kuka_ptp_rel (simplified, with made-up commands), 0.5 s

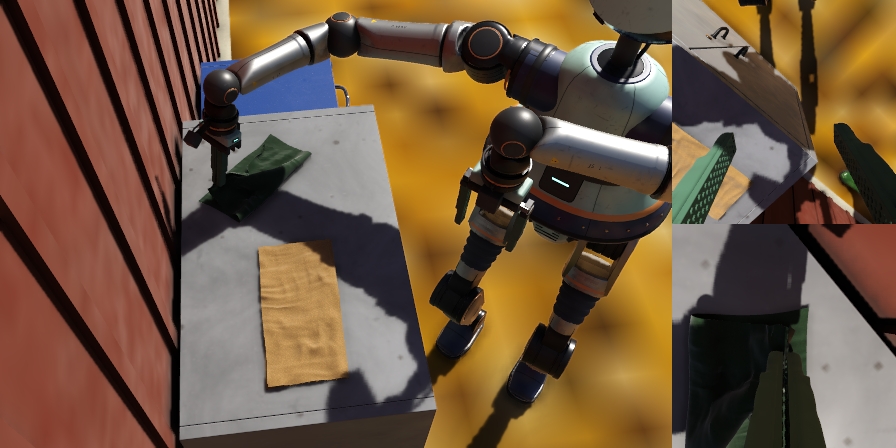R joints 59 75 -51 65 -99 82 -10, 458 -601 48, 22 -2 -97, -7 -100 0, 2. L joints 126 1 -97 69 125 -97 69, 409 -41 273, 0 0 -100, 0 100 0, 80. Torso joints 357. Camera 1048 126 1178, -46 -33 -82, -58 81 0

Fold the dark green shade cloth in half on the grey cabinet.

R: PTP_REL {A1 -0.58, A2 -1.77, A3 0.32, A4 -5.49, A5 0.33, A6 -2.94, A7 -4.94}
R: GRIP(0.0)
L: PTP_REL {A1 0.01, A2 0.07, A3 0.01, A4 0.09, A5 0.00, A6 0.02, A7 0.03}
